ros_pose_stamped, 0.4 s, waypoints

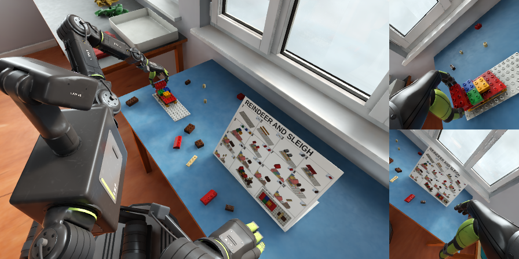R 380 -243 337, 0 0 -100, 83 56 0, 96, tips 15 -12 123, 21 106 124, 4 106 125, -13 107 122, -28 104 102. L 185 673 82, 1 -1 -100, -87 -49 0, 58, tips 15 -12 124, 24 -84 126, 6 -84 125, -10 -43 56, -22 -42 51. Base. Camera 316 -372 875, 3 66 -75, 100 -8 -2
right_pose: {position: {x: 0.3799, y: -0.2425, z: 0.3371}, orientation: {x: 0.467, y: 0.884, z: -0.002, w: 0.002}}
right_gripper: {position: 0.0960}
right_thumb: {thumb_x: 0.0150, thumb_y: -0.0120, thumb_z: 0.1231}
right_index: {index_x: 0.0211, index_y: 0.1057, index_z: 0.1242}
right_middle: {middle_x: 0.0040, middle_y: 0.1063, middle_z: 0.1253}
right_ring: {ring_x: -0.0125, ring_y: 0.1067, ring_z: 0.1216}
right_little: {little_x: -0.0281, little_y: 0.1044, little_z: 0.1022}
left_pose: {position: {x: 0.1852, y: 0.6731, z: 0.0825}, orientation: {x: 0.863, y: -0.505, z: 0.008, w: 0.003}}
left_gripper: {position: 0.0575}
left_thumb: {thumb_x: 0.0147, thumb_y: -0.0116, thumb_z: 0.1244}
left_index: {index_x: 0.0241, index_y: -0.0840, index_z: 0.1256}
left_middle: {middle_x: 0.0061, middle_y: -0.0842, middle_z: 0.1253}
left_ring: {ring_x: -0.0097, ring_y: -0.0425, ring_z: 0.0559}
left_little: {little_x: -0.0221, little_y: -0.0419, little_z: 0.0510}
base: {forward: 0.0000, left: 0.0000, turn_left: 0.000}

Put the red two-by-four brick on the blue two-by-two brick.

right_pose: {position: {x: 0.3799, y: -0.2426, z: 0.3371}, orientation: {x: 0.467, y: 0.884, z: -0.002, w: 0.001}}
left_pose: {position: {x: 0.1862, y: 0.6746, z: 0.0708}, orientation: {x: 0.863, y: -0.505, z: 0.006, w: 0.000}}
left_gripper: {position: 0.0429}
left_thumb: {thumb_x: 0.0174, thumb_y: -0.0468, thumb_z: 0.1162}
left_index: {index_x: 0.0228, index_y: -0.0655, index_z: 0.1236}
left_middle: {middle_x: 0.0055, middle_y: -0.0664, middle_z: 0.1213}
left_ring: {ring_x: -0.0098, ring_y: -0.0427, ring_z: 0.0556}
left_little: {little_x: -0.0217, little_y: -0.0420, little_z: 0.0512}
base: {forward: -0.0001, left: 0.0002, turn_left: 0.000}
